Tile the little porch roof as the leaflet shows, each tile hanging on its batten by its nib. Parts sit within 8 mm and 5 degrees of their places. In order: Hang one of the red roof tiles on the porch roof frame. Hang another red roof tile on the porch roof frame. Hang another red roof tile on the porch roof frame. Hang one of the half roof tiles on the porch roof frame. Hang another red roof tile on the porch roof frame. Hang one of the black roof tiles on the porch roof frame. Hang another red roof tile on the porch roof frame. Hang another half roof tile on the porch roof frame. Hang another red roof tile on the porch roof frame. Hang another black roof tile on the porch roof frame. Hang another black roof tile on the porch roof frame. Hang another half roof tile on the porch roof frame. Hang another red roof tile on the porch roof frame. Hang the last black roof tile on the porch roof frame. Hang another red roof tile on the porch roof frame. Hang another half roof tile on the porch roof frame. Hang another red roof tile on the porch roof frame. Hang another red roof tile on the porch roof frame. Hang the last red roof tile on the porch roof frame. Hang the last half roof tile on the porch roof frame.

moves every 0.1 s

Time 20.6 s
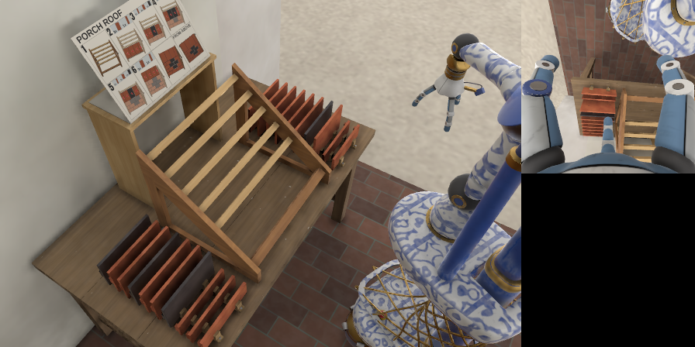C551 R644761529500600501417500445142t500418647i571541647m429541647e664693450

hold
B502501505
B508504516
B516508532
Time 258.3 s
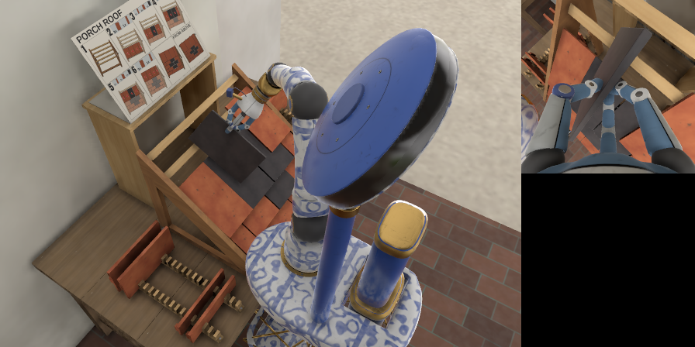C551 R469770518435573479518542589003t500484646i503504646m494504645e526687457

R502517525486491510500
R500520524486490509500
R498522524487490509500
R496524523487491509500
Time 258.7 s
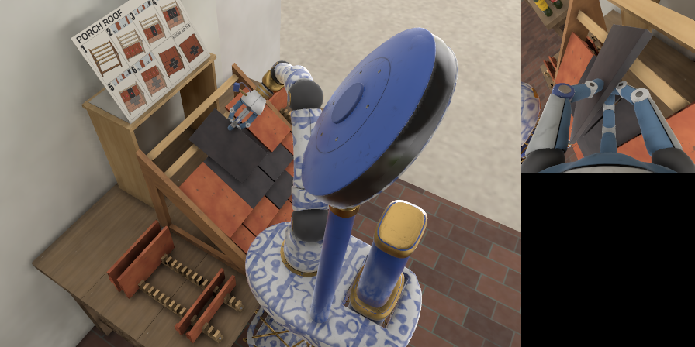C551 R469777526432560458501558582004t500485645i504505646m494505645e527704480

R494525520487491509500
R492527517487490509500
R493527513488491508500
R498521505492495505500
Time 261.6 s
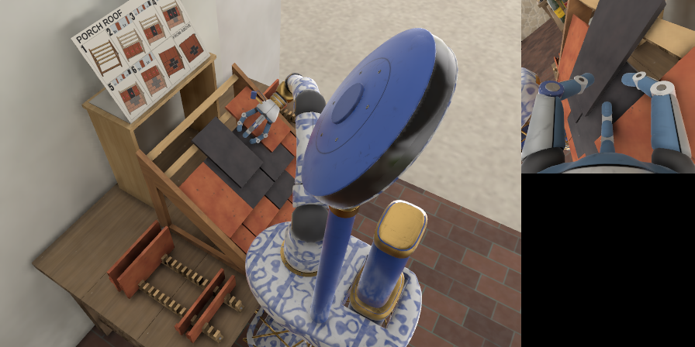C551 R481793534431548447493569572051t500468647i527516647m466517646e532726495

R511480498502501499500t500485500i513508500m489511500
R504473485506504497500t500483500i515509500m487509500
R491473473510507494500m492504500
R477481465513509491500i507504500
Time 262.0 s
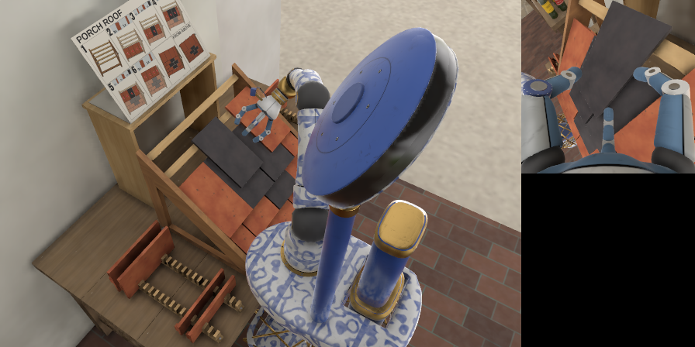C551 R480783527430558458503561579088t500448647i544525647m454527647e532710486

R469491463513510491500m500499500
R466496463513510491500
R466496463514510491500
R465496463514510490500
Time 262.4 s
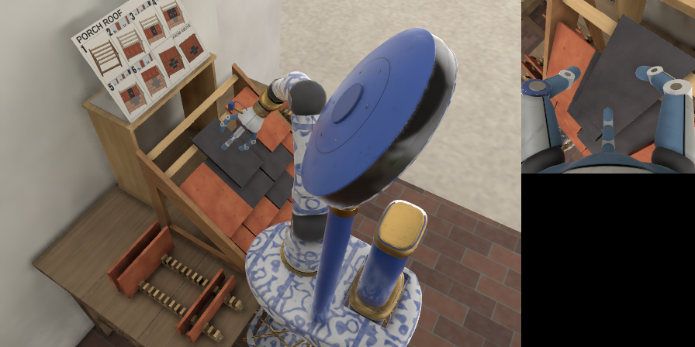C551 R468782514433571479520545587090t500448647i546526647m454527647e526690463

R465497463514510490500
R466498464513510491500
R468497465513510492500
R473497471511508493500
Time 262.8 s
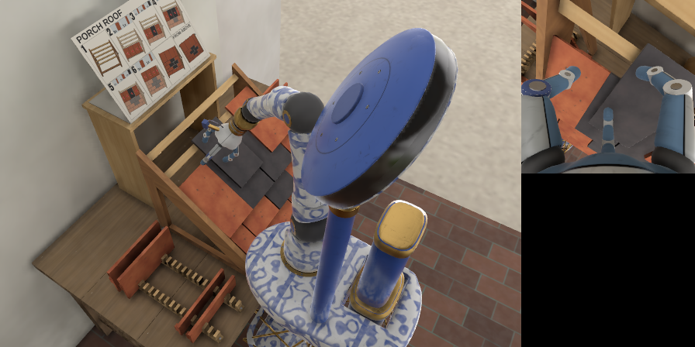C551 R453781497443582506540521589090t500447647i546527647m454527647e522681441

R478500479508506494500
R482511493505504497500
R484521504502501499500
R489521508
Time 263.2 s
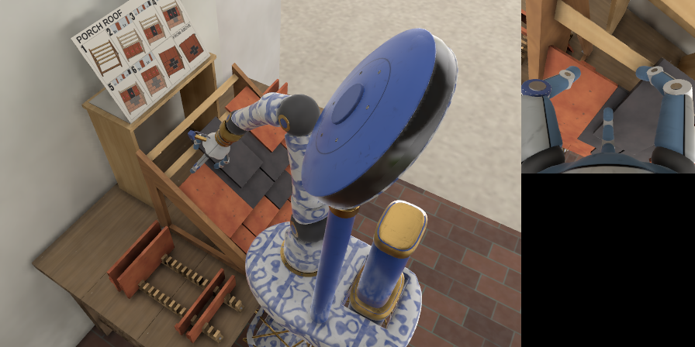C551 R445787495447584513544514588090t500447647i546527647m454527647e520681439

R493515507
R500507507
R505502511
R510501517
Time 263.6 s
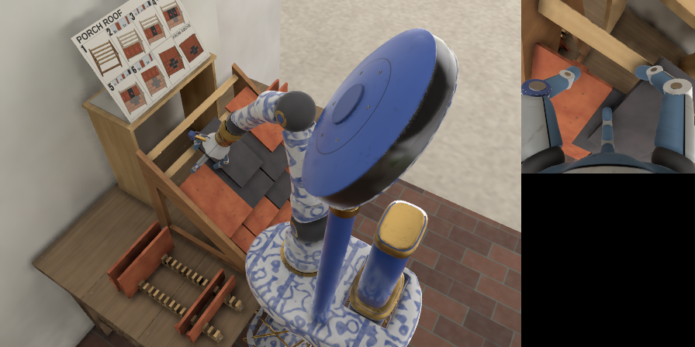C551 R445789498447583513544514589089t500447647i546525647m454525647e518683444

R514501523m500502500
R517500528
R517500528i501506500m499506500
R512501520i501507500m499507500
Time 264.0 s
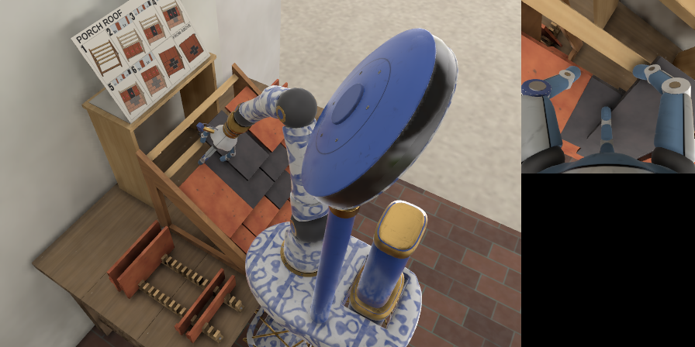C551 R451789508446583513544515589086t500447647i545521647m454522647e519684448

R507501512i502508500m499508500
Ri502509500
Ri502510500m499509500
Ri502510500m499509500
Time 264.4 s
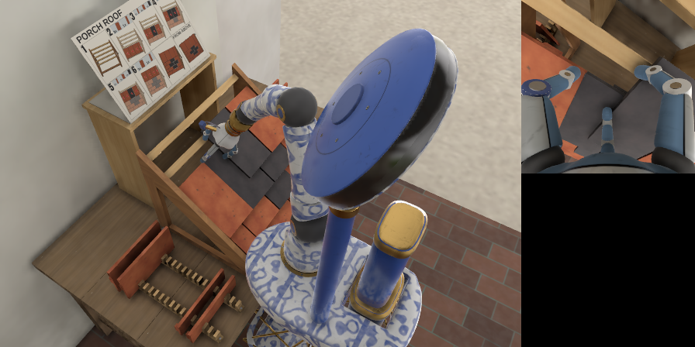C551 R452789509447583513544514589088t500447647i545524647m455524647e519684449

Ri502509500m499509500
Ri502508499
R503496501t500505500i496499500m504499500
R507487498t500510500i491494500m509493500
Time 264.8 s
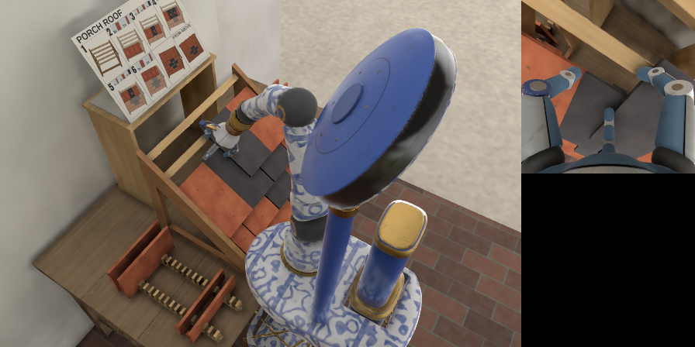C551 R453788510447584514544514588087t500450647i544528646m456528647e519684449

R511475497500497499500t500511500i490492500m509492500
R513465500501492498500t500512500i490493500m509493500
R512466507502488496500t500513500i490493500m510493500
R509475516503486494500t500513500i490494500m511494500
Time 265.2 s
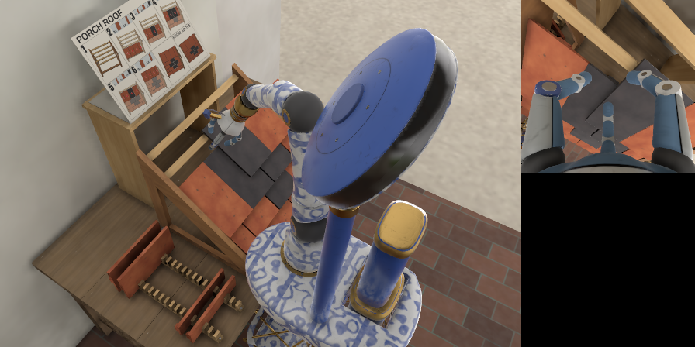C551 R458776510448585510536511593060t500464647i533520647m466519647e522681442

R505483522504484493500t500506500i491494500m509495500
R503486523504483494500t500504500i496497500m505497500
R503487523503484494500t500503499i498499499m502499499
R503488523503484494500t500501500i498499500m501499500e497509523
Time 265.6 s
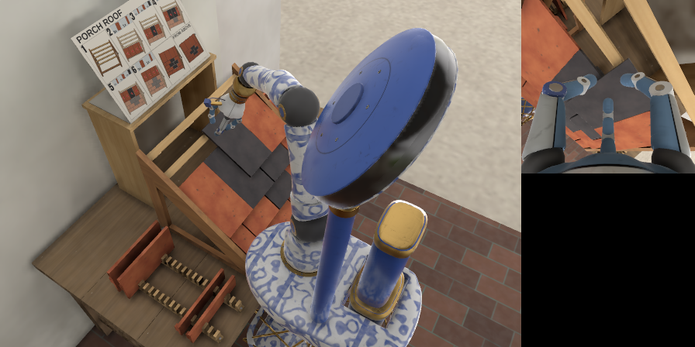C551 R460770519455589503514504599042t500472647i526515646m475515647e520684449

R503488523504484494500
R503488523504484494500
R503488521503484494500
R502489521503485494500
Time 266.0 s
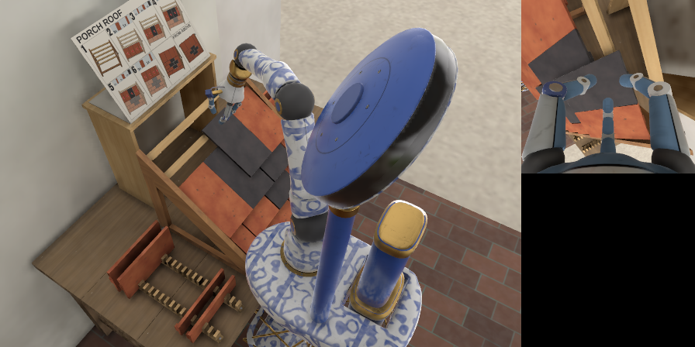C551 R461764529464593497487498599040t500472647i524514647m475514647e518688458

R502490518503487495500
R502493514503490496500
R501495509502494497500
R500498504501497499500
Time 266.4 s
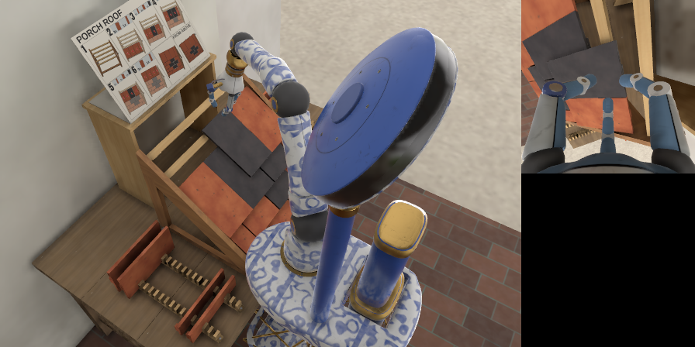C551 R462761535470595496474496597040t500472647i524514647m475514647e516692464

hold
hold
hold
B500499500
B500494500
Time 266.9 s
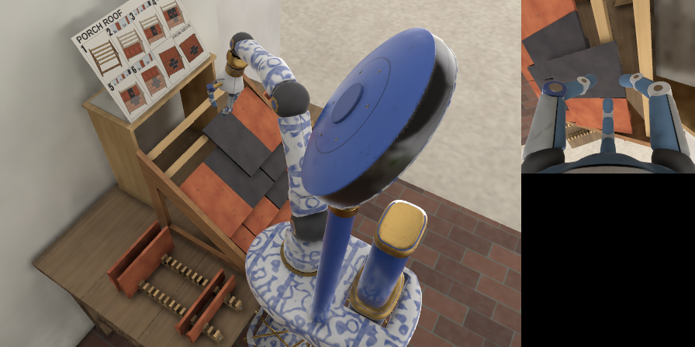C551 R462761535469595496474496596040t500472647i524514647m475514647e516692464

B500486500
B500478500
B500471500
B500465500
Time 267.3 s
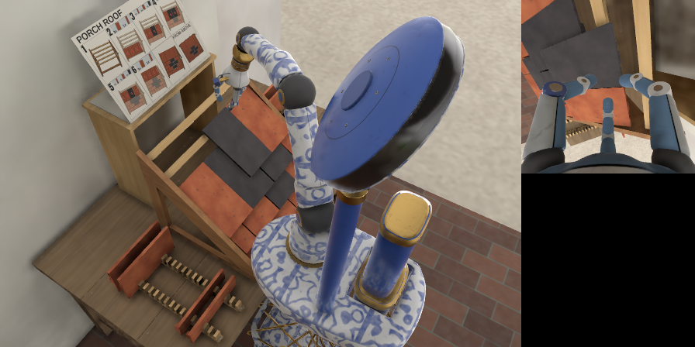C551 R466761542469595496474495596040t500472647i524514647m475514647e520692471

B500459500
B500455500
B500450500
B500447500
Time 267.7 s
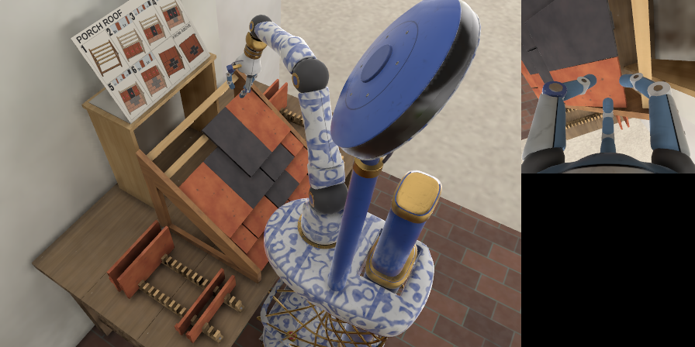C551 R476761558469595496474495596040t500472647i524514647m475514647e530692488

B501446500
B501445500
B500445500
B500446500
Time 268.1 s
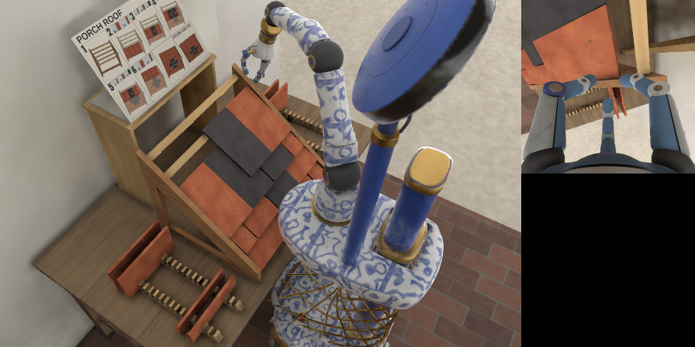C551 R490761580469595496474496596040t500472647i524514647m475514647e542692508

R501499500 B500450500
B500454501
B500458501
B500463500
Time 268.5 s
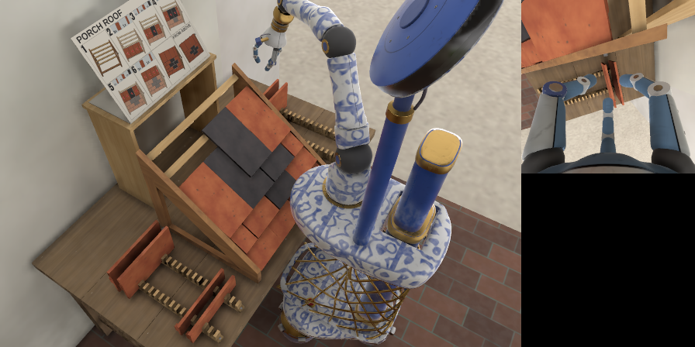C551 R498761595469595496474496596040t500472647i524514647m475514647e552692525

B500469499
B500477500
B500484500
B500492500
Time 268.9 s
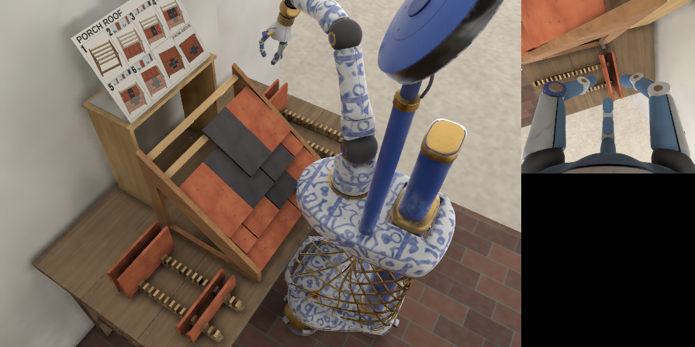C551 R504761604469595496474496596040t500472647i524514647m475514647e558692534

hold
hold
hold
hold
